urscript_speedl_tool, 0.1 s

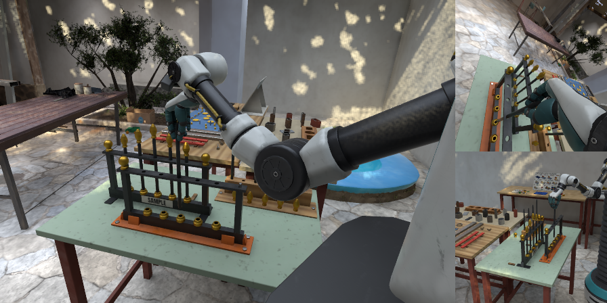R -133 243 710, -3 100 5, -71 -6 70, 3, tips 15 38 125, 21 57 126, 4 54 125, -12 49 122, -28 52 109. Base. Camera 585, 1 38 93, 100 -4 0

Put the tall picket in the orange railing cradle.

speedl(in_tool([-0.001, 0.000, 0.042, 0.00, 0.00, 0.00]), a=5)
rq_move(255)
set_thumb([0.000, 0.000, 0.000])
set_index([0.000, 0.000, 0.000])
set_middle([0.000, 0.000, 0.000])
set_ring([0.000, 0.000, 0.000])
set_little([0.000, 0.000, 0.000])
set_base([0.000, 0.000, 0.00])
